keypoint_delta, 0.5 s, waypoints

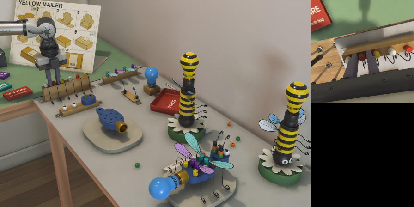R -399 660 1279, -2 100 3, 81 0 58, 21. Base. Camera 1493, 0 51 86, 100 0 0

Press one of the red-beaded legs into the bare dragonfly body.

R500497499517500513483500489 B500500500
